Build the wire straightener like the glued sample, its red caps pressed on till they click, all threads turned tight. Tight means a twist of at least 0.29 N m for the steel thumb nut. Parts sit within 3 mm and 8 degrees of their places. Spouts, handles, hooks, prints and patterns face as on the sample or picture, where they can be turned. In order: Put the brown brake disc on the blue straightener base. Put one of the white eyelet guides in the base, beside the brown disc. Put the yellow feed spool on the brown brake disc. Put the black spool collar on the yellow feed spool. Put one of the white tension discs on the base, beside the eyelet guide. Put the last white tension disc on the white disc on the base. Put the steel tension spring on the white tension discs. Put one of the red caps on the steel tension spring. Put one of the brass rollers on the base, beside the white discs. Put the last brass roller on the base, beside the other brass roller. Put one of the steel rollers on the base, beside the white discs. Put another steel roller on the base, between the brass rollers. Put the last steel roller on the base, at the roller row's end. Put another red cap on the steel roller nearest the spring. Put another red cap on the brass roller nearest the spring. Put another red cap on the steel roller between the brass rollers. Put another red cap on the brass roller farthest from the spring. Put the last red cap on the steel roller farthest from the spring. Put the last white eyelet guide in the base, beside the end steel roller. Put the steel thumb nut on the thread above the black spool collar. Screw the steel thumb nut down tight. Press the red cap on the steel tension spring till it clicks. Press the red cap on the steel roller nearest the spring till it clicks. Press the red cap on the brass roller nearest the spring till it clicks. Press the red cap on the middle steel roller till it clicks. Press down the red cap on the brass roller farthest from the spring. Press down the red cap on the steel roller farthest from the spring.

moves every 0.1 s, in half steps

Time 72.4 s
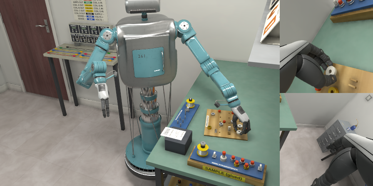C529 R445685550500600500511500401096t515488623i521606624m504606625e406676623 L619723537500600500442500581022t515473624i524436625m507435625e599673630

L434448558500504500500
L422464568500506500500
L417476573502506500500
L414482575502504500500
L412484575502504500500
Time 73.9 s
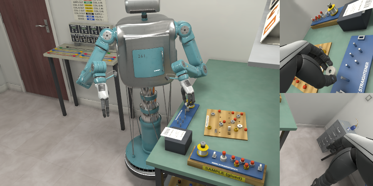C529 R445685550500600500511500401096t515488623i521606624m504606625e406676623 L558709590500600500452501588022t515473624i524436625m507435625e589693663

L488514510
hold
hold
hold
L501518496
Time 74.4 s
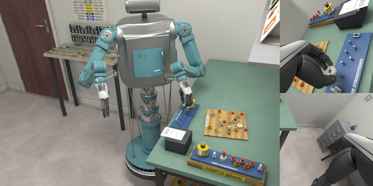C529 R445685550500600500511500401096t515488623i521606624m504606625e406676623 L556712592500600500453500588022t515473624i524436625m507435625e589693664

L501534496
L500534498
L500528500
L500534500e506498511
L500544500e508498513
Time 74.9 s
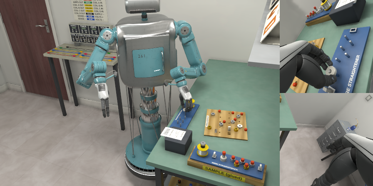C529 R445685550500600500511500401096t515488623i521606624m504606625e406676623 L556721591500600500453500588022t515473624i524436625m507435625e589694667

L502548500
L500542500
L500524500
hold
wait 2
L500502500t501497500i499502500m500502500
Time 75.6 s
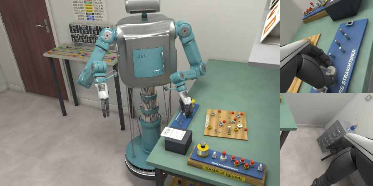C529 R445685550500600500511500401096t515488623i521606624m504606625e406676623 L556728591500600500453500588022t515473624i524436625m507435625e590694670

Lt501500500i500501500m500501500
Lt500501500i500499500m500499500
Lt500501500i500498500m500498500
Lt500502500i500497500m500497500
Lt500502500i500497500m500497500
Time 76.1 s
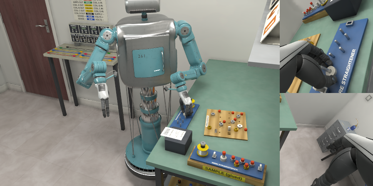C529 R445685550500600500511500401096t515488623i521606624m504606625e406676623 L556729591500600500453500588025t516475624i524435626m507434625e590694670

hold
Lt500500499
L500486500t500501500i500499500m500498500
L500460500i500499500
L507434495500498500500i500497500m500498500
L520414489500492498500
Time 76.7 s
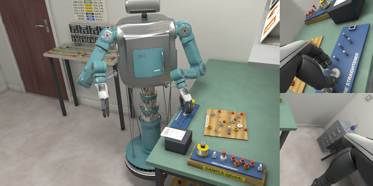C529 R445685550500600500511500401096t515488623i521606624m504606625e406676623 L556721591499600500453500588031t515477624i524431626m507430625e589694668

L544422477500486498500e510492455
L573452462500478500500e521486461
L595484451500472500500i499500500
L602502448500468500500
L602510448500466500500
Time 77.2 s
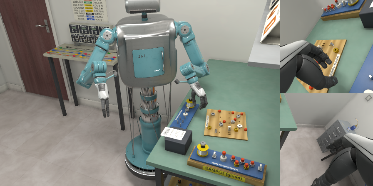C529 R445685550500600500511500401096t515488623i521606624m504606625e406676623 L576711581500600500436499576033t515477624i524429626m507429625e593691659

L602512446500464500500
L602512448500464498500
L602512448498464498500
L602512448498464498500e513478458
L602512448498466498500
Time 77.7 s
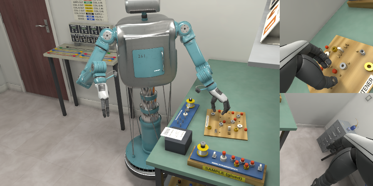C529 R445685550500600500511500401096t515488623i521606624m504606625e406676623 L602714567500600501414499552033t515477624i524430626m507429625e596687649

L602514448498468500500
L598522449498470500500
L582528457500476498500
L556536471500484498500
L529532485498492498500
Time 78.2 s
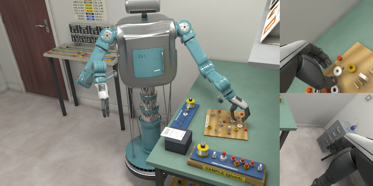C529 R445685550500600500511500401096t515488623i521606624m504606625e406676623 L625720556499600501405499530033t515477624i523430626m507429625e596679636

L511518494
hold
hold
hold
L500516500
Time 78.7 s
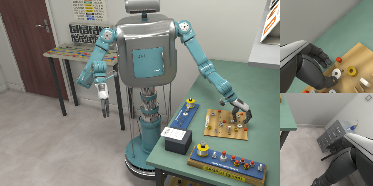C529 R445685550500600500511500401096t515488623i521606624m504606625e406676623 L626722555500600500404500529033t515477624i523430626m507429625e596679636

L500532498
L498540500
L498534500
L500520500
hold
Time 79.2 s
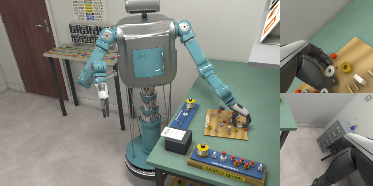C529 R445685550500600500511500401096t515488623i521606624m504606625e406676623 L626730555500600500404500529033t515478624i523430625m507429625e594680636

L500504500
Lt500499500
hold
Lt500495500i500505500m500505500
L500502500
Lt500494500i500506500m500505500
Lt500494500i500506500m500505500
L498490502t500494500i500505500m500505500
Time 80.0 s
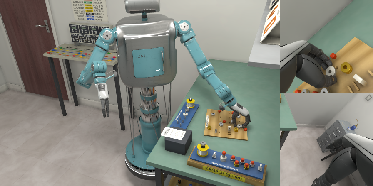C529 R445685550500600500511500401096t515488623i521606624m504606625e406676623 L626729555500600500404500529024t515474625i524436626m507435626e594680636

L495468505500502500500t500498499i500501499m500501499
L478452512500512500500t501494498i500502499m500502499
L451452526500526500500e517516543
L431460537500534500500i500503500e517520556
L424472540500536500500m499503499e513520555
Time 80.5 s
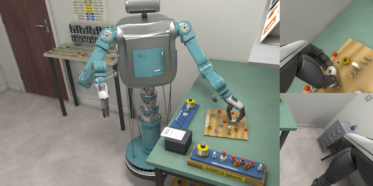C529 R445685550500600500511500401096t515488623i521606624m504606625e406676623 L617719560500600499410501543022t515473624i524436626m507435626e597683644

L427482538502538500500
L431486537502538500500
L433486535502538500500
L434488533500538502500
L436488532500538502500
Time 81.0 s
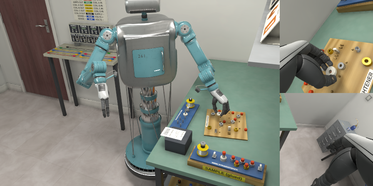C529 R445685550500600500511500401096t515488623i521606624m504606625e406676623 L599715569500600500430501571022t515473624i524437626m506436626e600687656

L438488532502538500500
L438488532502538500500
L438486532500538500500
L436486534500538502500
L434488533502538502500
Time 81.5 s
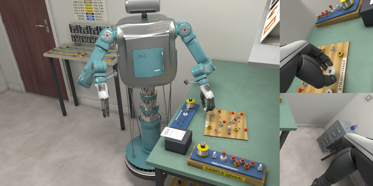C529 R445685550500600500511500401096t515488623i521606624m504606625e406676623 L584712577501600500455501589022t515473624i524437626m506436626e602687663

L434486533502538500500e514494513
L431486535500538500500
L429488539500538500500
L424494540500538500500
L429504537502532502500i499504499
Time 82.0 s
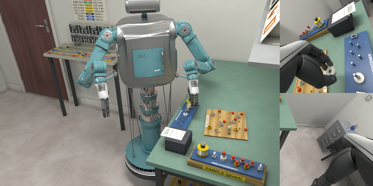C529 R445685550500600500511500401096t515488623i521606624m504606625e406676623 L564709588501600499492501600022t515473624i524437626m506436626e604686666

L447518528502522502500
L469520515500512500500
L487512506500506500500
hold
hold
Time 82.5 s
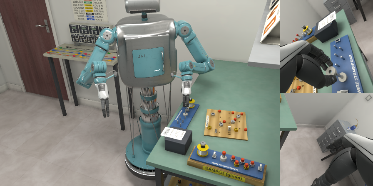C529 R445685550500600500511500401096t515488623i521606624m504606625e406676623 L556712592500600500504500600022t515473624i524437626m506436625e602687668

L502500500
hold
hold
L500516498
L501532496
L501532496
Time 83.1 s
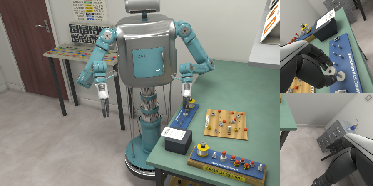C529 R445685550500600500511500401096t515488623i521606624m504606625e406676623 L556716591500600500503500600022t515473624i524437626m506436625e602687669

L500526498
L500528500
L500536500
L500538500
L500536500
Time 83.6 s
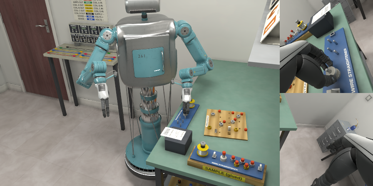C529 R445685550500600500511500401096t515488623i521606624m504606625e406676623 L556724591500600500503500600022t515473624i524437626m506436625e601688672

L500522500
hold
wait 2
Lt500497500i500502500m500501500
L500502500t500501500i500501500m500501500
Li500499500m500499500
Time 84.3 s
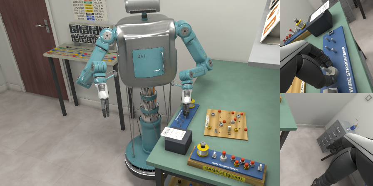C529 R445685550500600500511500401096t515488623i521606624m504606625e406676623 L556726591500600500503500600023t515474625i524437626m506436626e601688673

Lt500501500i500498500m500498500
Lt500502500i500497500m500497500
Lt500503500i500497500m500496500
Li500496500m500496500
Lt501500500i500495500
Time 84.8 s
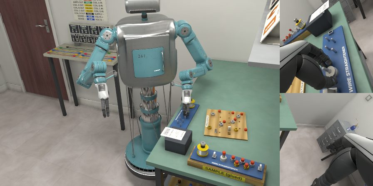C529 R445685550500600500511500401096t515488623i521606624m504606625e406676623 L556727591500600500503500600031t515478625i524432626m506431626e601688673

Lt500499500i500497500
L500486500t500493500i500507499m500506500
L500460500
L508438489t500494500m500506500
L523426471500502500500t500499500i500501500m500501500
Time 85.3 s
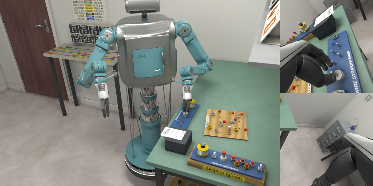C529 R445685550500600500511500401096t515488623i521606624m504606625e406676623 L557717590500600500504500600018t515471625i524438625m506437626e602688671

L541438448500504500500t500496499i499502500m500502499
L557466428500506500500t500498500i499500500
L567492416500506500500t500497499i500501499m500502499
L571506413500508500500t500497499i500502499m500502499
L572512411500508500500t500499500i500501500m501500500
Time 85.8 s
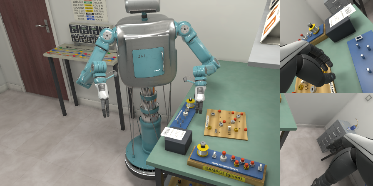C529 R445685550500600500511500401096t515488623i521606624m504606625e406676623 L573712570500600500510500600013t515467624i524440625m506439624e608682658

L570514410500508500500t500498500i500501500m500501500
L569516414498508500500
L567522416498506500500t500501501i500498501m500500501
L554530430498504500500
L537536451498504500500
